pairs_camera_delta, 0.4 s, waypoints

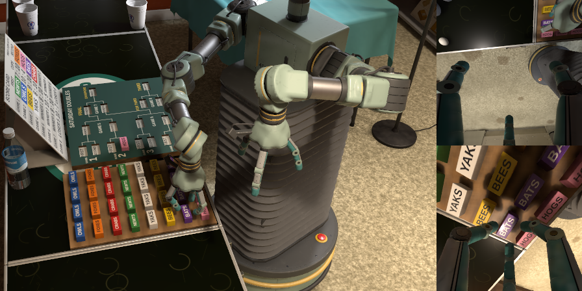R -87 172 1647, -5 78 63, 96 -13 24, 44, tips 0 -30 146, 26 15 147, -26 16 146. L 111 54 1348, -5 77 63, -65 -50 57, 142, tips 0 82 147, 71 -41 147, -71 -41 147. Base. Camera 1928, 5 -78 -63

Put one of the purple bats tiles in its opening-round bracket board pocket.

R: position x=+0 y=+18 z=+14 rotation rx=+0.0 ry=+0.4 rz=+0.3 grip=-8 thumb thumb_x=+0 thumb_y=+5 thumb_z=+0 index index_x=-4 index_y=-3 index_z=+0 middle middle_x=+3 middle_y=-3 middle_z=+0 | L: position x=+0 y=+0 z=+0 rotation rx=-0.1 ry=+0.0 rz=+0.0 | base forward=+0 left=+0 turn_left=+0.0
